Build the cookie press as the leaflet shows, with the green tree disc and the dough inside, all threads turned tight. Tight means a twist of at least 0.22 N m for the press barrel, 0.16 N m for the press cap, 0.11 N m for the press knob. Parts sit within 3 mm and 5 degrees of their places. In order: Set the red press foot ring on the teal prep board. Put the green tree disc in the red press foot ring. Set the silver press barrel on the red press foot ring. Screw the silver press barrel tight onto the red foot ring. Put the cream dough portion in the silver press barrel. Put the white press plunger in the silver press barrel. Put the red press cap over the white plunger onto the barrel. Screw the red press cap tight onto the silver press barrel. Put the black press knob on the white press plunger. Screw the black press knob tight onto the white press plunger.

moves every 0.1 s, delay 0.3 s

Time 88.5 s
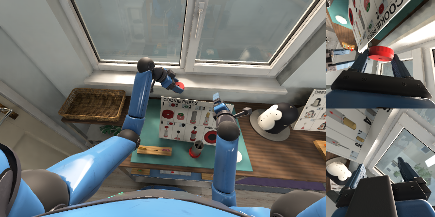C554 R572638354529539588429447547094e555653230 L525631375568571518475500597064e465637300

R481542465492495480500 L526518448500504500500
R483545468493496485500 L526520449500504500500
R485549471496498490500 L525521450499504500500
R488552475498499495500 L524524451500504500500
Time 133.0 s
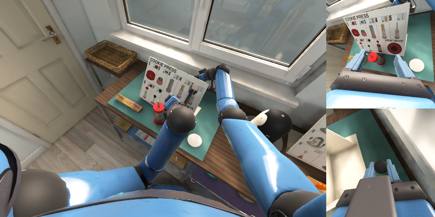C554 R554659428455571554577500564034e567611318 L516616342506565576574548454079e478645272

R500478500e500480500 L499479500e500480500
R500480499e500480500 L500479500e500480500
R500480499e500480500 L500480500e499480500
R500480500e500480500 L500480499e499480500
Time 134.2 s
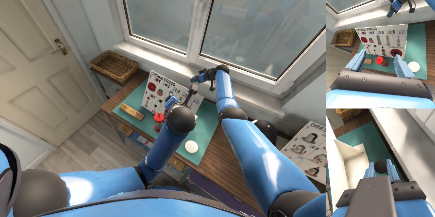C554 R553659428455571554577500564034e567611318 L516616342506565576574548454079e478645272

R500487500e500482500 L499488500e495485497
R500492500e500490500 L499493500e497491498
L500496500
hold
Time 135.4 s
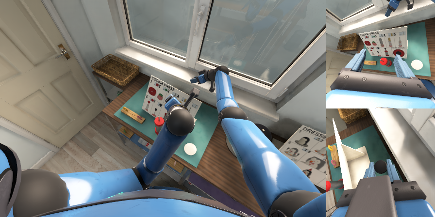C554 R553661428455571554577500564034e567610318 L515619343506563578556562445085e474647270

L488524502509533543500
L488526502509532544500
L487527503508531545500
L487527503509530546500
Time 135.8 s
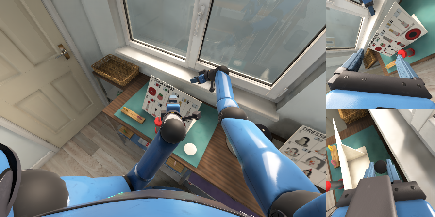C554 R553661428455571554577500564034e567610318 L510628344508557582479581445090e462652261

L488527503509529546500
L488528504509528546500
R499498498500499500500 L488528504509528546500
R492489492500494500500 L489528504509527547500
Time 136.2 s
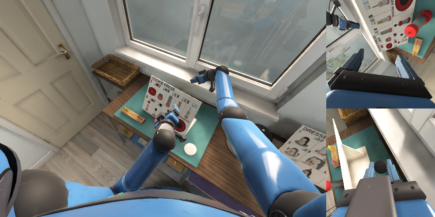C554 R553661428455571554577500564034e567610318 L505640345508551586413545481090e449654251

R482480485500488500500 L490527505510526548500
R469480474500483500500 L491527505510525548500
R460484465500480501500 L490526505510523549500
R456491460500479501500 L491526506511523549500
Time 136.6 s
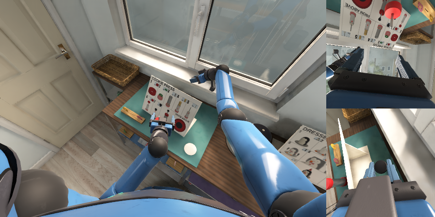C554 R550656425451571550571500571034e566613317 L500653347510545589406475524090e440653243

R455496458500480501500 L492525507511522549500
R455502456500481501500 L493524508510521550500
R457506456500481500500 L494524509510520550500
R458510456499481500500 L496522510511519551500
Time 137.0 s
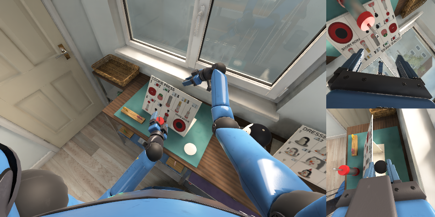C554 R531651409438571534547499588034e561622310 L496665351511537592462416539090e436653238

R460514456499481501500 L497521511512518551500
R461517456500481501500 L497520513511517551500
R462520457500482501500 L498518515511516552500
R464523458500482501500 L500516517512515552500
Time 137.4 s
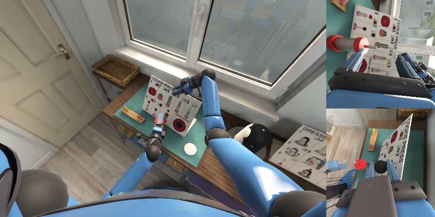C554 R513656389431571515521499598034e554631302 L494675355512530595544413522090e437653237

R468524459500482500500 L501514519511514550500
R475521467499486500500 L502510518509511541500
R483516476499490500500 L502506515507507530500
R491509487500494500500 L501502509504504516500
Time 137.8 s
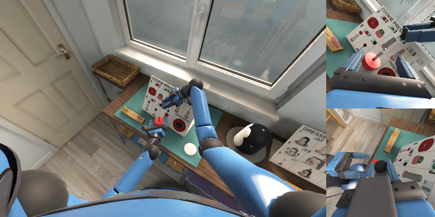C554 R497666371429570496493499600034e548636295 L494683363514523596595471493090e442653242

L501500503501501505500
hold
hold
L500499499499500499460
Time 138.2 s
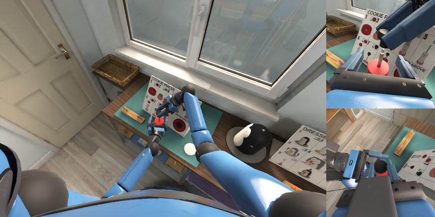C554 R492670364430570488483500599034e546638292 L494684367514520597599500485090e444654245

L500499500499500499460
L500500501500500500460
hold
L500500500500500500460
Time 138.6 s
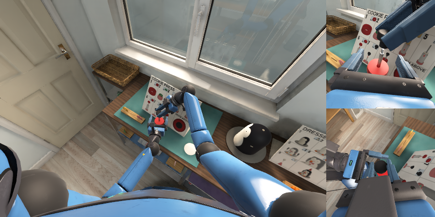C554 R492670364430570489483500599034e546638293 L495684367514521597599499486090e444654245

L500499499500500500460
L500499499500500500460
L500500500500500500460
L500500500500500500463
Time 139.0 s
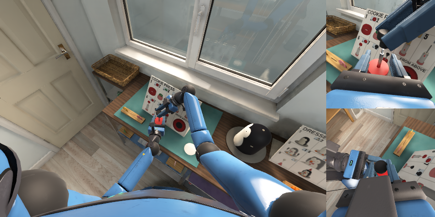C554 R492670364430570489483500599034e546638292 L495684367514521597599500486050e444654245

hold
hold
hold
hold
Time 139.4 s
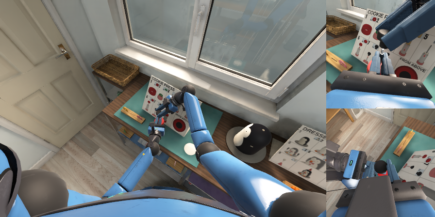C554 R492670364430570489483500599034e546638293 L495684368514521597599500486009e444654245

R500505500500500501500
R500510501
R501511500
R501509500500501500500
R500506501500509500500
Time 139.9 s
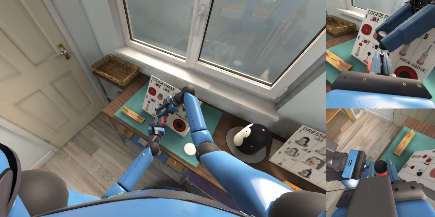C554 R492673364429570488483500599034e546638293 L495684367514521597599500486009e444654245

R500502501500519500500
R500501501500525500500
R500501501500528500500
R500501502500530500500
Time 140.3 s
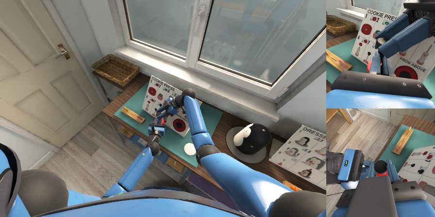C554 R492675365428570499498500600034e547641287 L495685367514521597599500486009e444654245

R500501502500529500500
R501501502500526500500
R501501502500521500500
R501501501500512500500
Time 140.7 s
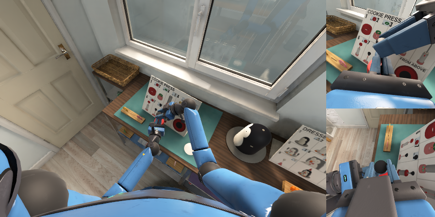C554 R492675366434569529540499592034e548649272 L494685368514521597599500486009e444654245

hold
hold
R500501500500500500514
hold
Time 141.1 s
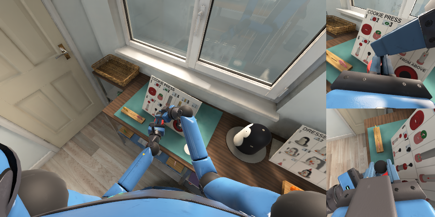C554 R493675366441569542557499582034e548650266 L495684368514521597599500485009e444654245

hold
hold
R499500500499500499500
R500501500493500491500
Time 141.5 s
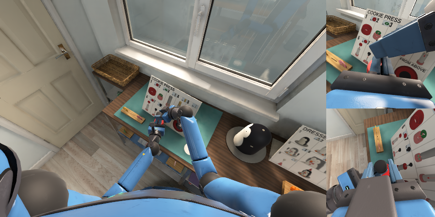C554 R493675366441569542558499582048e548650266 L495684368514521597599500486009e444654245

R501502499488500482500
R501501499486500479500
R502501499485500479500
R502500499485500479500
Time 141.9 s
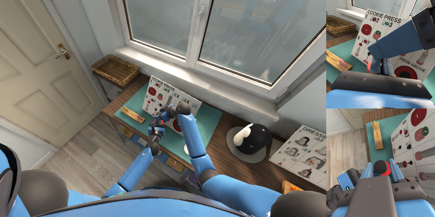C554 R493676366452580534557500582048e544648272 L494684368514521597599500486009e444654245

R502499498485500478500
R503499497485500478500
R503498498486500480500
R501498499491500488500
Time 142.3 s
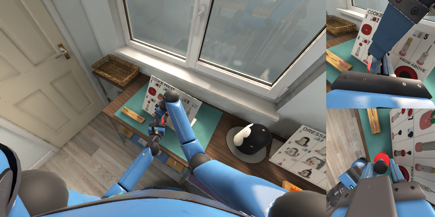C554 R494676365481597514557500582048e535640286 L495684367514521597599500486009e444654245

R500498499
hold
hold
hold
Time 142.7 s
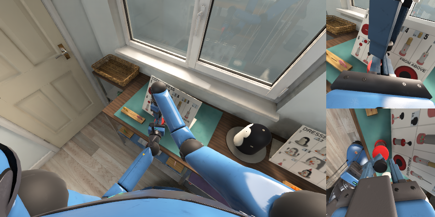C554 R495676364500600500557500582048e529632294 L495684367514521597599499486009e444654245

hold
hold
R500501501
hold
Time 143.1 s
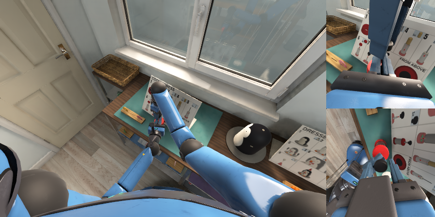C554 R494676365500600500557500582048e529633294 L494684368514521597599500486009e444654245

hold
hold
R500500499500500500460
R500500499500500500460
R499500500500500500460
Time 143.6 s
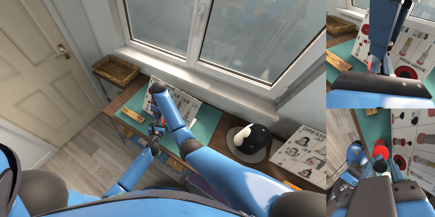C554 R494676365499600500557500582048e529632294 L494684367514521597599500486009e444654245

R500499500500500500460
R500499500500500500465
hold
R500499500500512499500
